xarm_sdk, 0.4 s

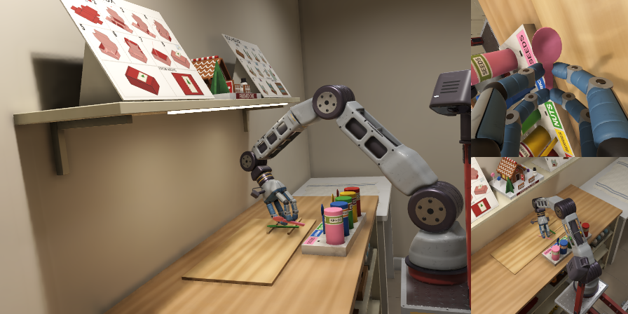R 758 -88 84, -56 31 -77, 67 -37 -64, 7, tips 18 -12 147, 18 11 147, -18 6 145, -18 -5 145. Base. Camera 376 1289 467, 37 -92 -11, -93 -37 -9
arm.set_servo_cartesian([757.9, -87.6, 83.7, -140.3, 0.1, 61.1])
arm.set_gripper_position(46)
arm.move_thumb(18.1, -12.3, 146.5)
arm.move_index(18.4, 10.5, 146.6)
arm.move_middle(-18.4, 5.6, 145.2)
arm.move_ring(-18.4, -5.5, 145.2)
base.move(0.0, 0.0, 0.0)

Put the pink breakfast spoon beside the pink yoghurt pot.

arm.set_servo_cartesian([733.9, -57.5, 94.5, -135.3, -22.4, 84.0])
arm.set_gripper_position(0)
arm.move_thumb(18.1, -1.1, 141.5)
arm.move_index(18.4, -6.2, 139.0)
arm.move_middle(-18.4, -6.2, 139.1)
arm.move_ring(-18.4, 6.3, 139.1)
